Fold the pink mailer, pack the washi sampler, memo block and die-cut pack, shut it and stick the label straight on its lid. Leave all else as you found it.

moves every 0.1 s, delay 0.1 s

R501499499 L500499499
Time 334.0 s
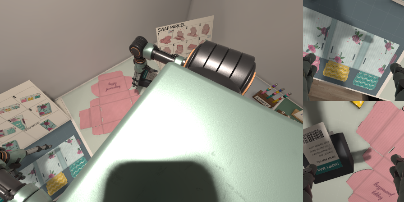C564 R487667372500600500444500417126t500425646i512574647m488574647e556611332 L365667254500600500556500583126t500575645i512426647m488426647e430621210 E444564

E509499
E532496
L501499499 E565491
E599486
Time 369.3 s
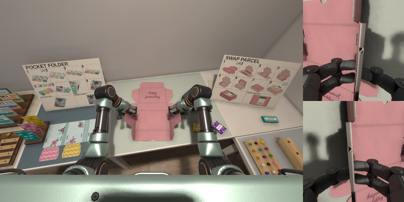C556 R534672339460592501408460500000t500491627i512506629m488506629e556630260 L472672340540592500408540500000t500512627i512497629m488497629e447630261 E500556

hold
R504503499500500500500 L496503500500500501500
R509505500500500498500 L490506500500500502500
R515509500499500497500 L484510500500500504500
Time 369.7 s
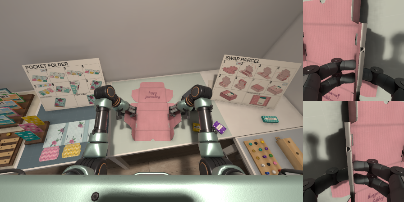C556 R535673339461592501408461500000t500491627i512506629m488506629e557630260 L471673339540592500408540500000t500512627i512497629m488497629e447630261 E500556

R518513500500500496500 L482514500500500504500
R519519500500500496500 L482519500500500504500
R517521499500500497500t500510495i500491494m500491494 L483521500500500503500t500490495i500509493m500509493
R510515499500500498500t500503498i500497498m500497498 L490515499500500502500t500497499i500503498m500503498
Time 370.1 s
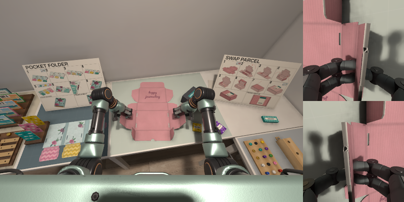C556 R543679339466594501406466501000t500491627i512506629m488506629e561630260 L463678340534594500406534500000t500512627i512497629m488497629e442630261 E500556

R504507499t500499500i500501500m500501500 L495507500t500501500i500499500m500499500
R501501499t500498500i500502500m500502500 L498501499t500502500i500498500m500498500
R502498499t500499500i500501500m500501500 L497498499t500500499i500499500m500499500
R507490499t500499500i500501500m500501500 L493489499t500501499i500499500m500499500
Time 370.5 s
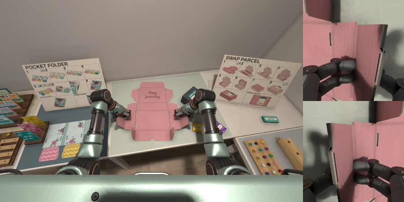C556 R545681339467594501406467501002t500488628i512507629m488507629e563630259 L461681339533594500406533500002t500515628i512496629m488496629e440630260 E500556

R512479499t500494501i500508500m500508500 L488479499t500506501i500491500m500491500
R518466499t500483501i500519500m500519500 L482467499t500516501i500481500m500479500
R518459501t500474503i500529501m500529502 L481459501t500523504i500474499m500473500
R506461513t500478508i500524506m500524506 L493461513t500520510i500473506m500474507
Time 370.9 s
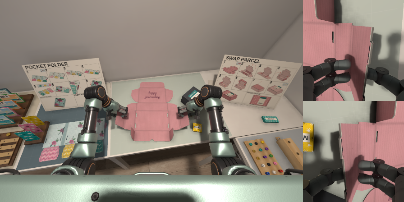C556 R551671339467595501405467501023t500479629i512518630m488518630e567630259 L455672339533594500406533500023t500524629i512484630m488484630e436630260 E500556

R490471526500500499500t500489505i500514506m500514506 L510471525500500501500t500512508i500483506m500484506
R477482537t500497504i500504505 L523482537t500503503
R471494540499500498500 L528493540500500502500t500499499i500498502m500498502
R471511535i500499501 L528511535i500500501
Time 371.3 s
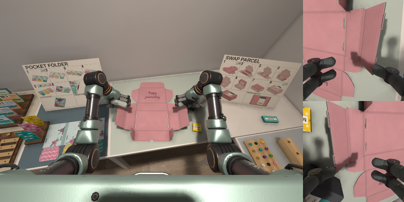C556 R546661350468595501405468501058t500463635i512537636m488537636e565626271 L460661351532595500405532500058t500539636i512463636m488464636e439626271 E500556

R476527526 L524527526
R487536514 L513537515
R497537507 L504537507
R504532502 L496532502
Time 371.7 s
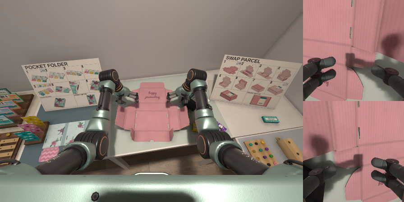C556 R538673360469595499405469501057t500463636i512537637m488537636e556620280 L468673361531595500405531500057t500538635i512463636m488463637e447620281 E500556

R506525500501500500500 L493525499
R504513499 L495513499
R502504498
hold
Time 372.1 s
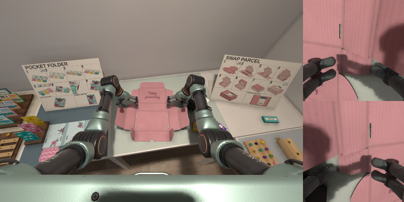C556 R539681361469595500405469501057t500463636i512537637m488537636e558620281 L467681361531595500405531500057t500538635i512463636m488463637e445620281 E500556

L500499498
hold
hold
R499501499 L499502499
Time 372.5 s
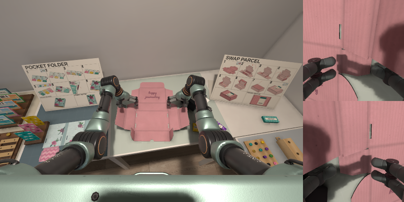C556 R540682361469595500405469501057t500463636i512537637m488537636e558620281 L467681361531595501405531500057t500538635i512463636m488463637e445620281 E500556

R499504499 L499505499500501500500
R499505498 L498506500
R500505498 L498505500
R500505498500501500500 L498505499500501501500
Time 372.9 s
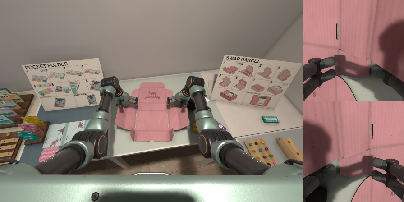C556 R539683361469595500405469501057t500463636i512537637m488537636e558620281 L466684361531595500405531501057t500538635i512463636m488463637e445620282 E500556

R499505498 L499504499
R496503498 L504502499
R492501498 L508501499t500500501
R489501498t500499500 L511501499499500499500
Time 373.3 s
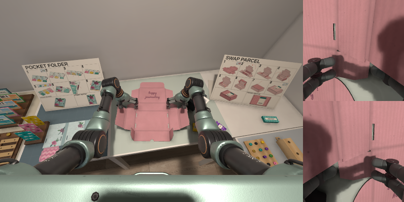C556 R539685361470595501405470501056t500463635i512537637m488537636e557620281 L466685362530595500405530502057t500537635i512463636m488463637e445620283 E500556

R488499499 L511499499
R491492499 L510492498
R492484499 L509485498500500499500
R491478499t500504500 L509479499
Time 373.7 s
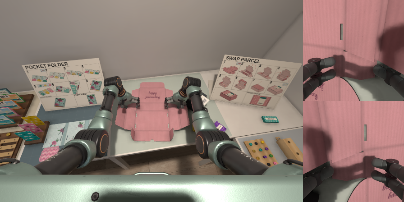C556 R536683360470595500405470502062t500458636i512537637m488537636e555620281 L469683361530595499405530502062t500542636i512463636m488463637e447619283 E500556

R489477498t500506500 L511478498t500494499
R487479498501500503500t500508499 L514479498500500497500t500492499
R485482498500500505500t500510498 L516481498500500495500t500491498
R482486499500500506500t500511498 L519485498500500494500t500489498
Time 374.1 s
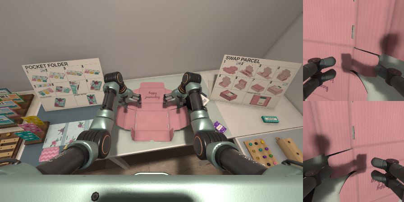C556 R533675361469595502405469502063t500457637i512537637m488537636e553620280 L472675362531595500405531501063t500543637i512463636m488463637e449620282 E500556

R478489499499500507500t500511498 L522489498500501493500t500489498
R476495499500500509500t500510499 L524495498499501491500t500490499
R477501499499499511500t500507500 L524501499499500489500t500493500
R481507499499499512500t500501502 L519507499499500488500t500499502
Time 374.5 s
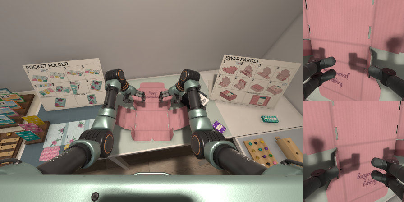C556 R525670362461592502408461501050t500470632i512537637m488537636e551620282 L480670362539592500408539502050t500530632i512463636m488463637e452619283 E500556

R485510499500500513500t500496504 L516511498499500487500t500504503
R487513499500501513500t500491505 L514513498499500486500t500509505
R487514499500500513500t500490504 L514515498500500487500t500510504
R490514499501500509500t500492502 L509514499501500491500t500507502
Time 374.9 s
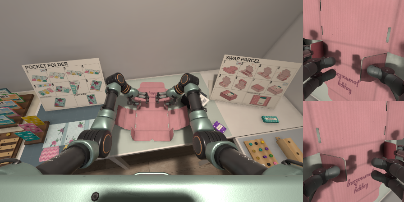C556 R518674361446584501416446502052t500468635i512537637m488537636e552620280 L487674361555584498416555501052t500532635i512463636m488463637e450619282 E500556

R495516498501500505500t500494501 L504516498500500495500t500506501
R499513498500500502500t500495500 L501513498
R502508499 L498508499t500504500
R510499499500500496500 L491499499501500504500
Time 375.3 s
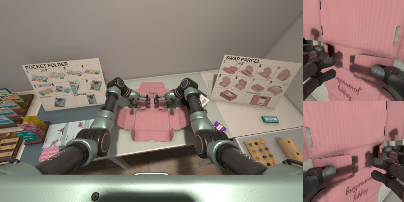C556 R516679361440580501420440501058t500462636i512537637m488537636e554620281 L489680361560580498420560501057t500538636i512463636m488463637e449619283 E500556

R517492499500500490500 L483492499501500509500t500503500
R522490499500500486500t500499500 L478491498500500514500
R522494499499500485500t500504497i500496494m500495494 L477494499499500515500t500497497i500505494m500504494
R517498500495500490500t500515494i500488494m500487495 L484498501495500510500t500485494i500512494m500512494
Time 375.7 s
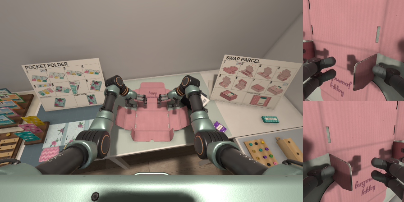C556 R523677361452588501412452501060t500460636i512537637m488537636e554620280 L481678361548588499412548502060t500541636i512463636m488463637e448619282 E500556

R509501503491500497500t500514494i500488495 L492501504491500504500i500512495m500512495
R505503504489500500500i500489498m500489499 L495502504488500501500t500489496i500511498m500511498
R503502504488500501500i500489499m500488499 L496502504488500500500i500512500m500512499
R503501503489500501500i500494499m500494499 L496502503489500499500i500507500m500505500
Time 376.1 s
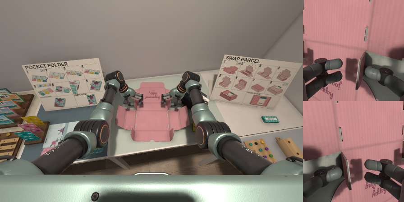C556 R527679361457590489410457507033t500474630i512524631m488524631e555615287 L478679362542590487409542496033t500526630i512476631m488476631e448614289 E500556

R503500502491500500500t500503500i500495500m500494500 L497501502491500499500t500497500i500505500m500505500
R503500500495500500500t500507500i500495500m500496500 L497499500t500493500i500504500m500504500
R501499498498500500500t500505500i500496500 L499498498498500500500t500495500
Rt500504500 Lt500496500
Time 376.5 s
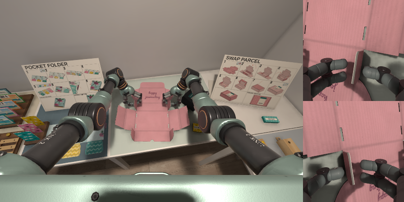C556 R529679362456587479410458512022t500478630i512517631m488516631e556604297 L476679363543587477410542491022t500522630i512483631m488483631e446602300 E500556

Rt500504500 Lt500496500
Rt500504500 Lt500499500
Rt500503498i500497499m500497499 Lt500497498i500503499m500503499
Rt500502500i500499500m500500499 Lt500498500i500500499m500501500
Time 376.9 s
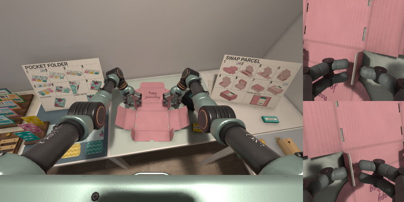C556 R528679362456587479410458512016t500483630i512515630m488515631e556604298 L477679363543587477410542491016t500518630i512485631m488485631e446601301 E500556

R500498497t500501500i500500501m500501500 L500498497t500496498i500503499m500503499
Ri500501501 Lt500499500i500499500m500499500
Ri500501500
Lt500501501i500498501
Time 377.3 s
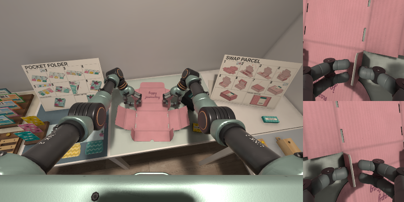C556 R528679362456587479410458512014t500484630i512514631m488515630e556605297 L476679363543587477410542491012t500516629i512487630m488486630e446602301 E500556

hold
R500498499t500505500i500495500m500495500 L500498498t500495501i500504501m500504501
R501498499 L501497498501499500500i500505500
R502498499t500505500m500495500 Lt500495500i500505500m500505500
Rt500504500i500495500m500495500 Lt500496500i500506500m500506500
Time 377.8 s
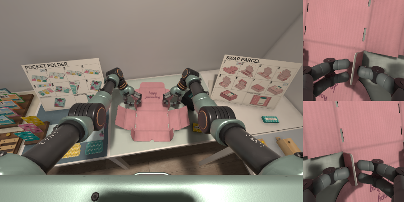C556 R528679362456587479410458512009t500487630i512512631m488512631e556605297 L477679363543587477410542491009t500513630i512488631m488487631e446603300 E500556

Rt500503500i500495500m500495500 Lt500496500i500505500m500506500
Rt500504500i500495500m500495500 Lt500501500i500505500m500505500
Rt500502498i500498498m500498498 Lt500495496i500505497m500504497
Rt500509493i500493495m500493495 Lt500488491i500509493m500509493
